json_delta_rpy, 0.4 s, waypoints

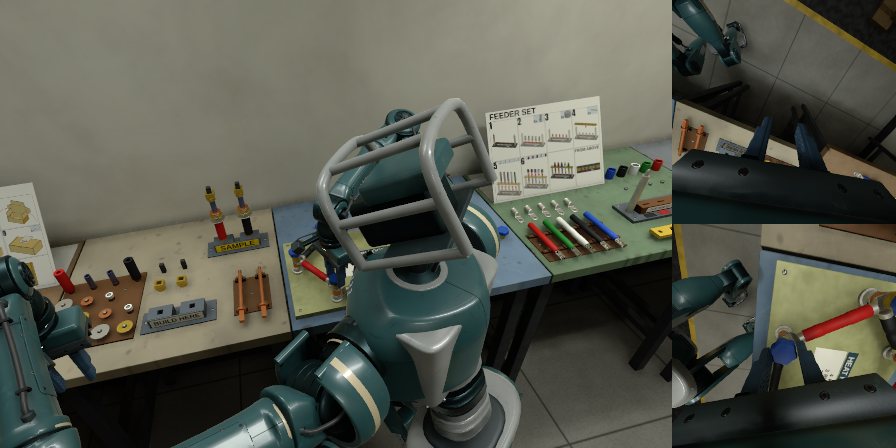R 287 -84 96, 0 -1 -100, 96 -28 0, 34. L 371 449 267, 0 -1 -100, 43 90 -1, 33. Base. Camera -190 444 822, 52 -59 -62, -78 -62 -6

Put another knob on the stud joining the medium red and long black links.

{"right": {"position": {"x": -0.3, "y": 0.2, "z": -0.8}, "rotation": {"roll": 0.2, "pitch": -0.1, "yaw": 0.0}, "grip": 0.43}, "left": {"position": {"x": -0.2, "y": 0.2, "z": -0.2}}}
